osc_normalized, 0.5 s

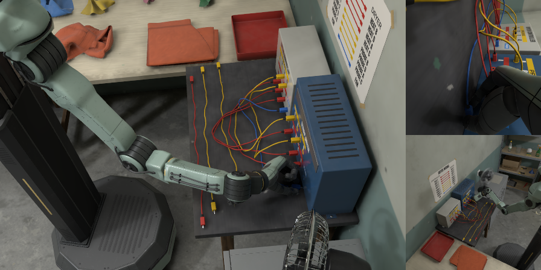R 800 -55 16, 77 -2 -64, 1 100 -1, 9, tips 19 36 149, 21 75 150, 8 53 90, -13 49 80. Base. Camera 713 -761 1222, -16 58 -80, 98 17 -7

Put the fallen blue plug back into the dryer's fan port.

[0.000, 0.000, 0.000, 0.000, 0.000, 0.000, 1.00, 0.000, 0.045, 0.000, 0.007, -0.045, 0.002, 0.000, 0.000, 0.000, 0.000, 0.000, 0.000, 0.000, 0.000, 0.000]
